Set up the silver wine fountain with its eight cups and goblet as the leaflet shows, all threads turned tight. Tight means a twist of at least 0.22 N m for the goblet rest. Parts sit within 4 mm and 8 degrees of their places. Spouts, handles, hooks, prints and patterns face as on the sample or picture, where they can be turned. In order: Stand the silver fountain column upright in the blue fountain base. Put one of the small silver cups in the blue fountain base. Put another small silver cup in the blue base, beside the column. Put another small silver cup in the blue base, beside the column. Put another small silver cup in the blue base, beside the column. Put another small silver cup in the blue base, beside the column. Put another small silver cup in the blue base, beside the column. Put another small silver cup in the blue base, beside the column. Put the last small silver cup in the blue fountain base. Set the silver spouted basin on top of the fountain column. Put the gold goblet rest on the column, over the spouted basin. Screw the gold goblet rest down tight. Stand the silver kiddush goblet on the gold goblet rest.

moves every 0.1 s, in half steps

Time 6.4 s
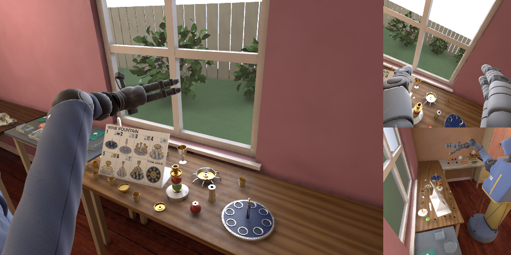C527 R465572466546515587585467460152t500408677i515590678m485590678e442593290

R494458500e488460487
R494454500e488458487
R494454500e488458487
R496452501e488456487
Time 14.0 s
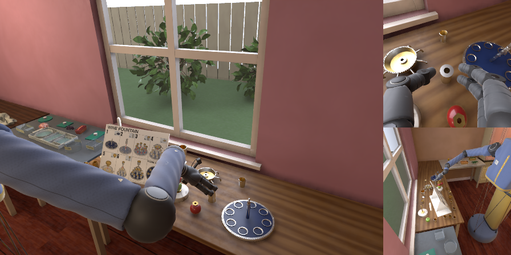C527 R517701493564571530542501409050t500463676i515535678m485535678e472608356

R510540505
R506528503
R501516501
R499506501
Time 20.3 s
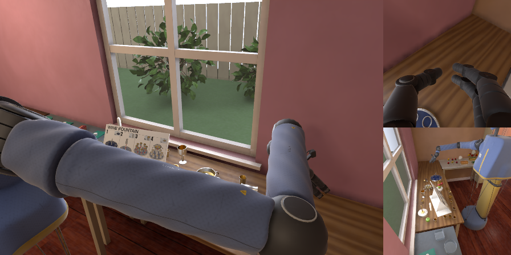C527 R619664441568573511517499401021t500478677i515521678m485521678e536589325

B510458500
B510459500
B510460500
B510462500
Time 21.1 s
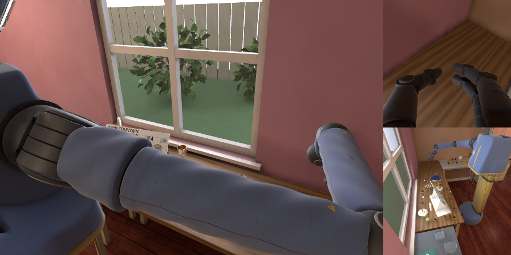C527 R649664431568573511517499401021t500478677i515521678m485521678e567589315

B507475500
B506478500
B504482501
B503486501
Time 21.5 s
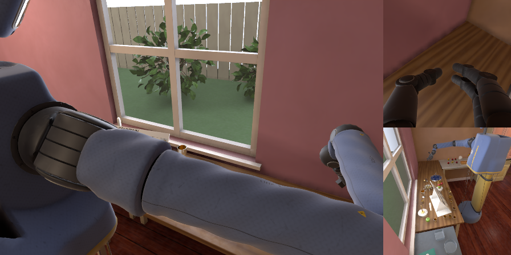C527 R658665429568573511517499401021t500478677i515521678m485521678e576589312

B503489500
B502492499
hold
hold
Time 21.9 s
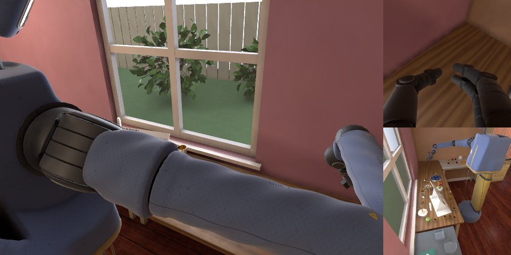C527 R660664428568573511517499401021t500478677i515521678m485521678e580589311

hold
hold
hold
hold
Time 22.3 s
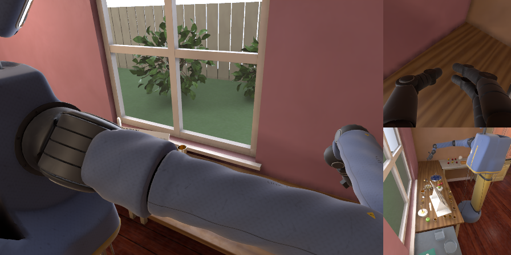C527 R660664428568573511517499401021t500478677i515521678m485521678e580589311

R484498512t500494500i500506500m500505500
R465498530498502504500t500486500i500514500m500514500
R442504552498504513500t500485500i500515500m500515500
R432508565497508520500t500489500
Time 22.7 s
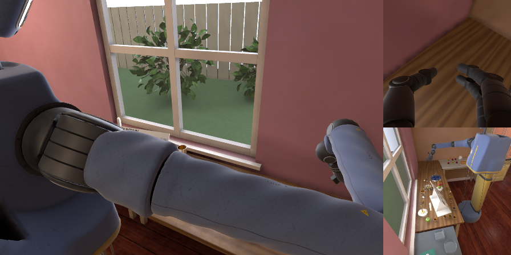C527 R652666435564577509515500401047t500464677i515534678m485534678e581592317

R442508555497508520500
R461504534497506517500
R473502520497504514500
R475500521498504513500e509490541
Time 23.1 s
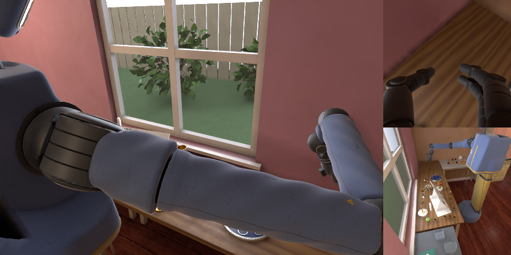C527 R644668442554584506512499401054t500461677i515537678m485537678e582598330

R474500525500504511500e513466540
R474500525498504513500e515454539
R471504525497506514500e514452541
R470504526498506516500e513452543
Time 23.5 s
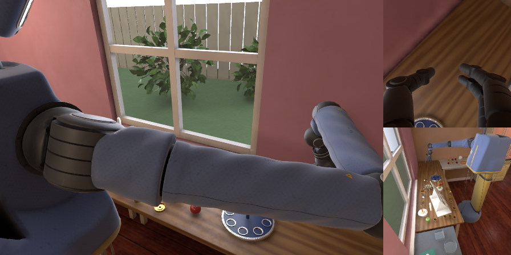C527 R639670448547588503508499400054t500461677i515537678m485537678e585589339

R468504530500506517500e510458546
R468504530498506518500e507466545
R458506537499508523500e507464560
R446512548499510531500e505464572
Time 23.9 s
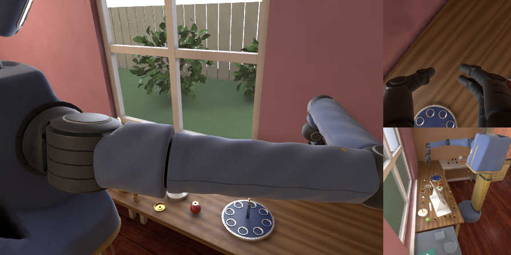C527 R631672455533594500503500400054t500461677i515537678m485537678e587580349

R436514561499512537500e502468584
R435516565500512538500e499474586
R433518563500512538500e496476586
R433518560503512538500e495472579
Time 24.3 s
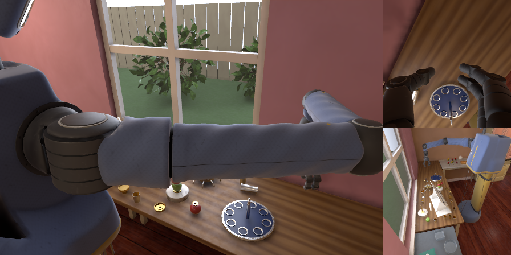C527 R617677469506600499494499400054t500461677i515537678m485537678e587574365

R433518560503512538500e491472578
R436520561505512537500e489470579
R435520562506512538500e487478576
R435520562506512538500e485486572
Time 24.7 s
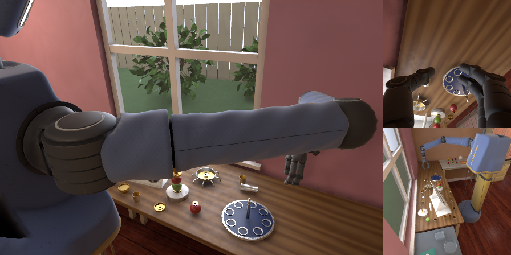C527 R603682482479598502485499401054t500461677i515537678m485537678e585566380

R433524560508512537500e484516565
R433524560508512537500e483544558
R432526559509512538500e480556552
R428536557510512537500e482570550
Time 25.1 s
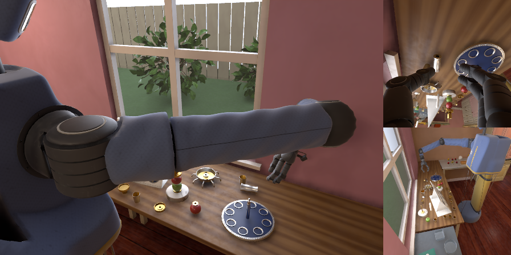C527 R589687495455589510477499403054t500461677i515537678m485537678e582572392

R432536559512514536500e479570545
R432554556512512536500
R444566545509510530500
R461562532508508520500
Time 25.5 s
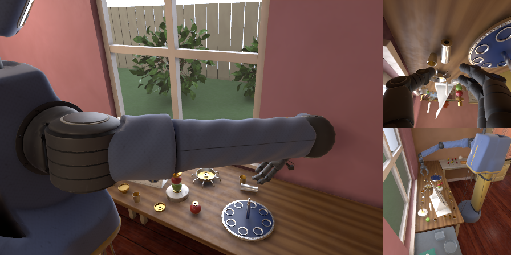C527 R577698507437575519470499405054t500461677i515537678m485537678e578586401

R477550514
R490532501503502503500
R494514497
R496506498
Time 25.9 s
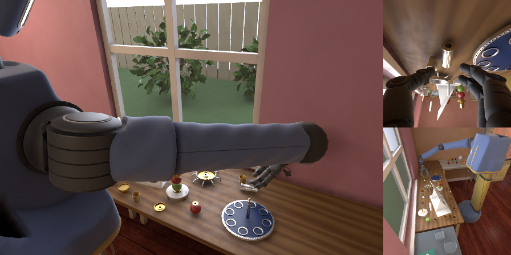C527 R576704508435573521469500405054t500461677i515537678m485537678e575592403

hold
hold
hold
hold
R494510497501500499500
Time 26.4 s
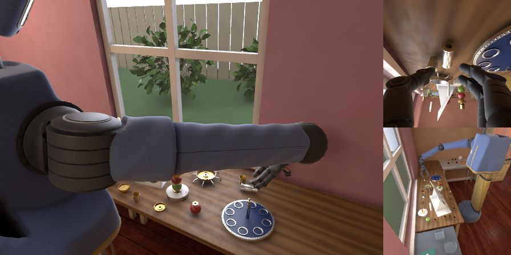C527 R576705508435573521469500405054t500461677i515537678m485537678e575593403

R492524497
R492538497
R494542500
R496540498
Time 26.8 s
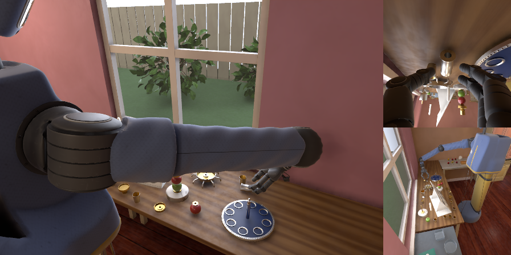C527 R575713508435573521469500405054t500461677i515537678m485537678e573597405

R496534498
R496522498
R496512498
R496502498
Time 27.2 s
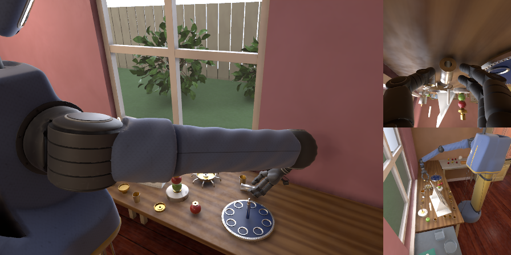C527 R575718508435573521469500405054t500461677i515537678m485537678e572600408

R496500498500500500500
hold
hold
hold
Rt500505500i500495500m500495500
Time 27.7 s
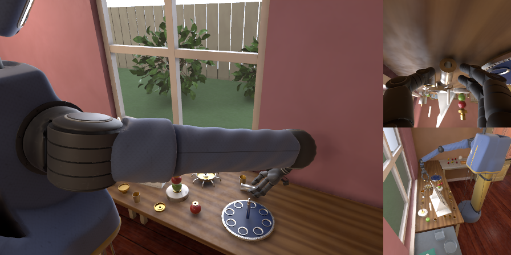C527 R575718508435573521469500405054t500461677i515538678m485537678e571600408

Rt500512500i500488500m500487500
Rt500512500i500488500
Rt500511500i500488500m500489500
Rt500505499i500496499m500496499
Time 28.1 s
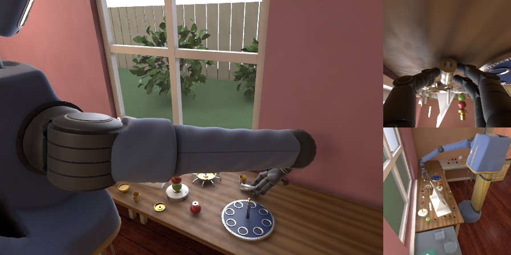C527 R575718508435573521469500405030t500473677i515527679m485524678e571600408

Rt500509497i500493498m500494498
R494498497t500511495i500491496m500493497
Rt500505498i500494498m500498499
Rt500506498i500492498m500498499
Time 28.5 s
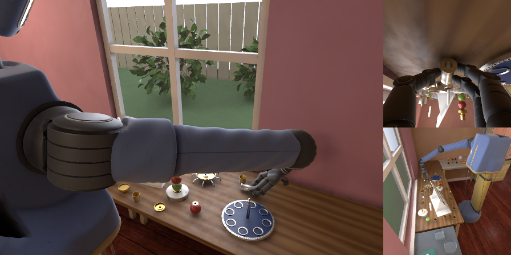C527 R575719508435573521469500405027t500475676i515527678m485522677e571600408

Rt500507498i500491498m500497499
Rt500508497i500491497m500496498
Rt500509497i500490497m500495499
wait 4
R496498498
hold
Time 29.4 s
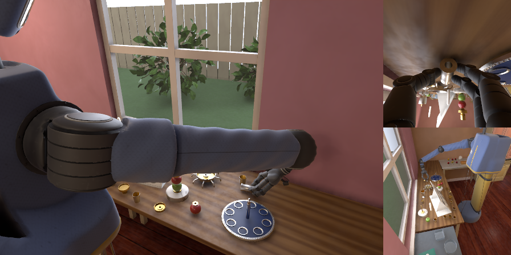C527 R575719508435573521469500405026t500475676i515526678m485521677e571600408

hold
R496478498i500490497
R494456497
R495428491499496493500t500510498i500489497
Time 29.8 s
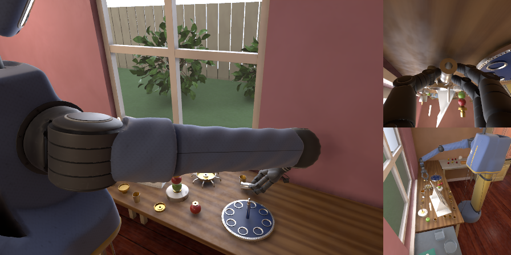C527 R575713508436574521469500405026t500475676i515526678m485521677e573598406

R489412483496490487500t500509498i500490497
R485410476493484479500t500510497i500488497m500495498
R481424468492478472500t500512496i500487496m500493498
R480438467492476469500t500514495i500486496m500492497
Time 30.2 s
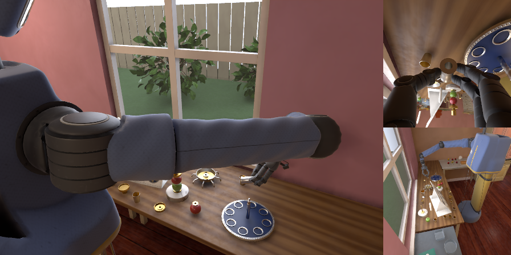C527 R572697502448584511481501402026t500475676i515526678m485521677e579584397

R481448468492476469500
R481456468495476469500t500514495i500485495m500491497
R481458468497476467500
R481458466497478467500
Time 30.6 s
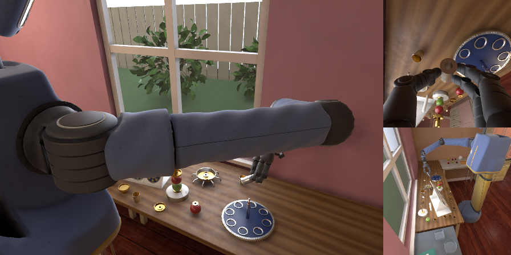C527 R570689495468595501497501400025t500475676i515526678m485521677e582572393

R478456468499478467500
R478458465499476467500e505448490
R478460465499476467500e502434496
R480458467502476468500e500438492
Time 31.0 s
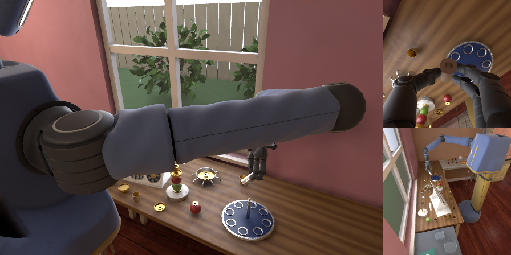C527 R566681488491600499514500401025t500475676i515526678m485521677e583560389

R478460465504478469500e503456480
R480462464506478469500e503470477
R480462464506478469500e503474477
R480462464509478469500e504478475
